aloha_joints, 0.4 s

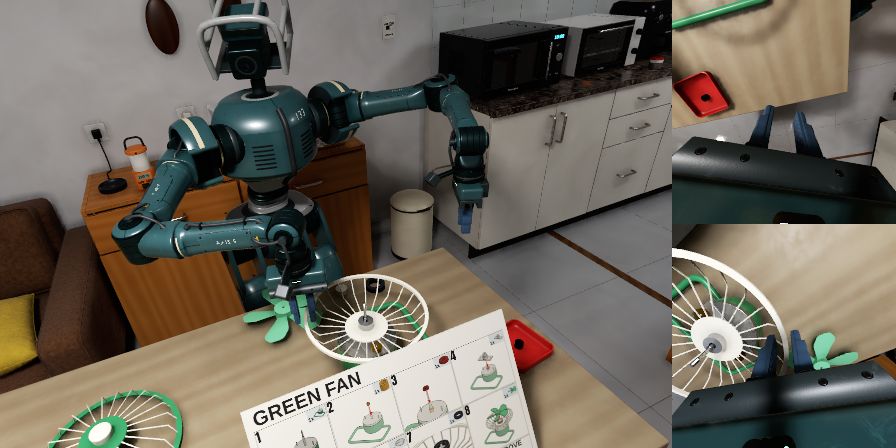R joints 79 42 -77 91 82 -94 79, 509 -208 148, 2 2 -100, -51 -86 -3, 20. L joints 104 38 -106 80 -78 85 -90, 543 229 195, 0 1 -100, -77 63 0, 28. Torso joints 416. Base. Camera 1110 -497 759, -72 46 -52, 58 81 -9
[1.810, 0.661, -1.848, 1.392, -1.365, 1.485, -1.563, 0.26, 1.380, 0.731, -1.345, 1.595, 1.428, -1.641, 1.375, 0.18, 0.416, 0.000, 0.000, 0.000]

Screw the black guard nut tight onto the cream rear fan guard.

[1.811, 0.661, -1.848, 1.392, -1.365, 1.485, -1.563, 0.26, 1.432, 0.601, -1.336, 1.677, 1.472, -1.717, 1.341, 0.28, 0.415, 0.000, 0.000, 0.000]
